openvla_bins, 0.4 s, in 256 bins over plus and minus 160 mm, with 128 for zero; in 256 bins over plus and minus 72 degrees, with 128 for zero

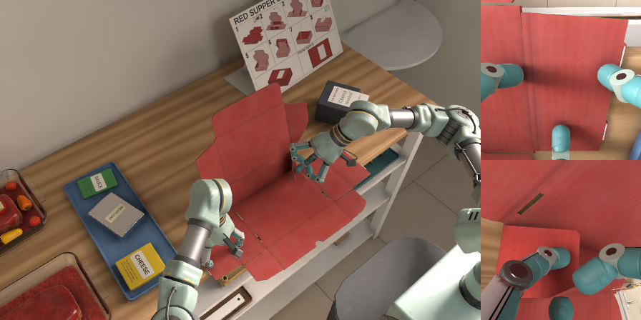R 165 25 1267, -60 55 59, -50 32 -81, 10, tips 0 1 146, 17 10 109, -16 10 109. L -60 227 1152, 1 62 78, -38 73 -57, 71, tips 0 43 146, 38 -22 146, -37 -21 146. Base. Camera 1058, -1 -63 -78

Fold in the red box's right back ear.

113 129 131 153 143 115 18 128 128 128 128 128 128 128 128 128 128 128 128 128 128 128 137 128 128 128 128 128 128 129 128 128 128 128 128
